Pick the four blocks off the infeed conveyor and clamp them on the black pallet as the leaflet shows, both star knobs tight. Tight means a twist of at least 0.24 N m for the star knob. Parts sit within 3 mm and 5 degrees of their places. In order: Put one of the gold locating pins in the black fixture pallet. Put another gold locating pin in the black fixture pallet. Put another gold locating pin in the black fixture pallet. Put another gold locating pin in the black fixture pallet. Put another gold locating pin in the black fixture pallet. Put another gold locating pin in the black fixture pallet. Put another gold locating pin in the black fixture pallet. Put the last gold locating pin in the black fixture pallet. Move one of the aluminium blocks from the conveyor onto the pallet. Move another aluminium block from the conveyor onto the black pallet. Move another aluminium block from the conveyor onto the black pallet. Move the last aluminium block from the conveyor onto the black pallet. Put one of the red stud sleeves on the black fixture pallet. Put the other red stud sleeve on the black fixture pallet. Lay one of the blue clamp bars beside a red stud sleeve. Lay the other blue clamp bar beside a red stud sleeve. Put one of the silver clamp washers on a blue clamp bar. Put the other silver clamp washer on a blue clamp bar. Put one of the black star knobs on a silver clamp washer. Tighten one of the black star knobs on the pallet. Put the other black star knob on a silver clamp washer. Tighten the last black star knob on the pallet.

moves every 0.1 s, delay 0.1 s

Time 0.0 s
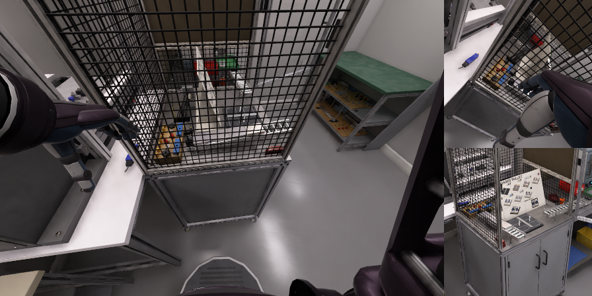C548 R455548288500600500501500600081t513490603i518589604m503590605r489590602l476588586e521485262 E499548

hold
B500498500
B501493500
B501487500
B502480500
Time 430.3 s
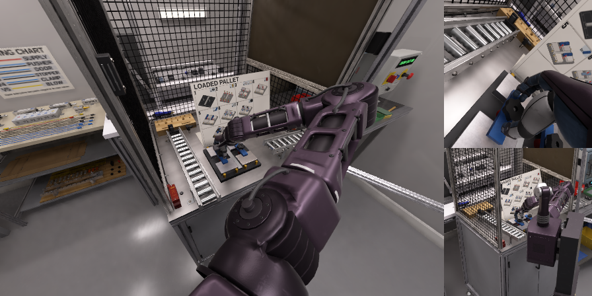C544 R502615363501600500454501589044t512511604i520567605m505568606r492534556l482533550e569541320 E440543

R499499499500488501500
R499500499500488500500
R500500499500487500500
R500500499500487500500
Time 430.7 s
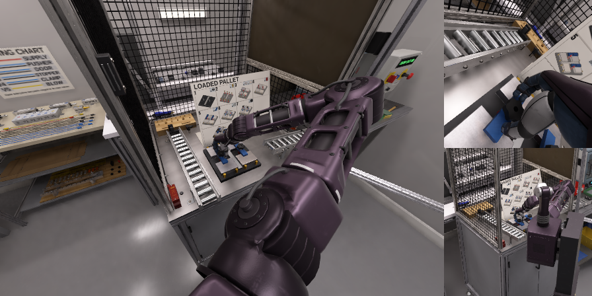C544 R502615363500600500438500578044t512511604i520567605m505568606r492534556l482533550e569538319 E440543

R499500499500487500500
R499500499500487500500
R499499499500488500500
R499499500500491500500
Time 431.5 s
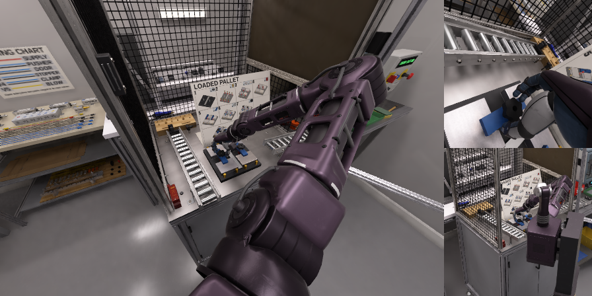C544 R502615363500600500419500559044t512511604i520567605m505568606r492534556l482533550e564530320 E440543

hold
hold
R499501498
hold
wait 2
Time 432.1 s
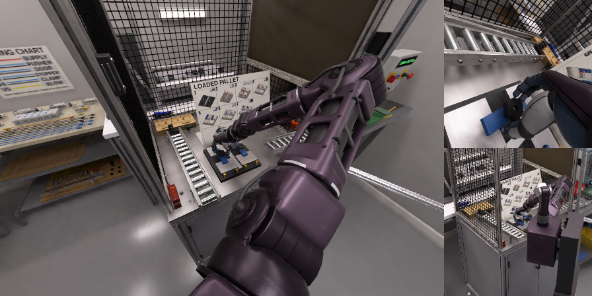C544 R502615363500600500419500559044t512511604i520567605m505568606r492534556l482533550e564530320 E440543

Rt500505500i500495500m500494500
hold
Rt500505500i500495500m500494500
Rt500504500i500495500m500494500
Rt500504500i500495500m500494500
Rt500499500i500497500m500500499
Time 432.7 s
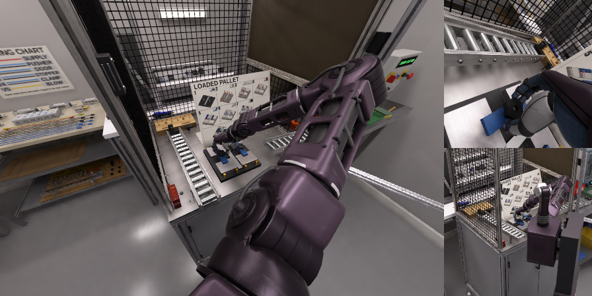C544 R502615363500600500419500559031t513516605i520560606m505560606r492534556l482533550e565530320 E440543

Rt501513497i499494498m500493497r500500499l501500499
R499500498t503527491i498487496m500486494r500500497l501500498
Rt503532488i498485495m500483493
Rt502525492i498488497m500487495l500500498
Rr500500498l500500498
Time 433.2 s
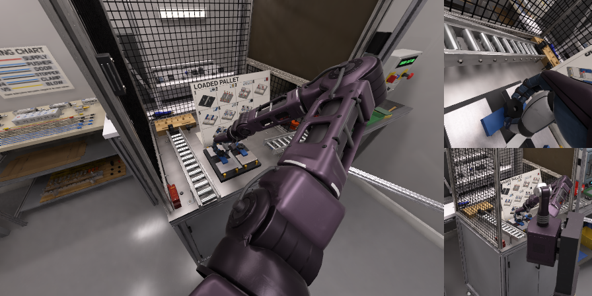C544 R502615363500600500419500559028t513519604i520559605m505560605r492534553l482533547e565530320 E440543

Rr500500498
Ri499488497r500500498l501501498
hold
R499500498500504500500r500500498l500500498
R499500498500512500500
R499500498500518500500
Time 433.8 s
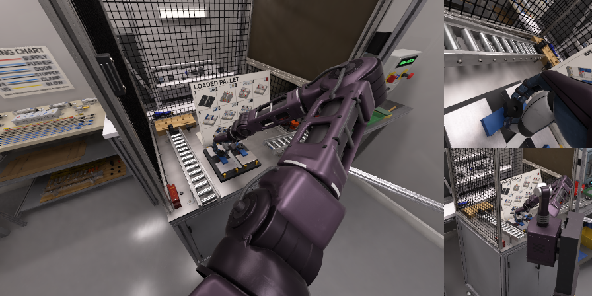C544 R502615363500600500421500561028t513519604i520559605m505560605r492534550l483534545e565531319 E440543

R499500499500520500500t504528490i498486496m499484494r500501498l500501499
R500499500500520500500t506526492i498488497
R500499500500520499500t509529489i498487496m499482493l500501499
R500499500501520499500t511532487i497485495m499480492r499501499l500501499
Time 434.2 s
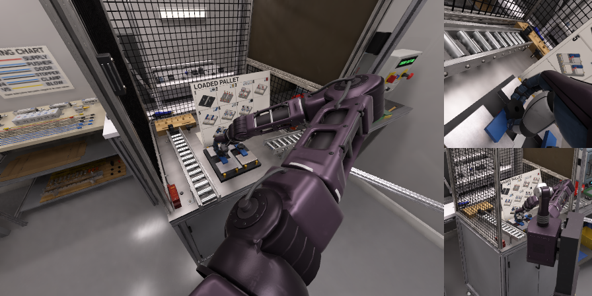C544 R502615363500600499444500583027t507520603i521558605m506561605r492535548l482534543e569539319 E440543

R500499500501520500500t512534486i496484495
R500499500500518500500t513534486m498480492
R500499500500512500500t514534485r500501499
R501499499500508500500
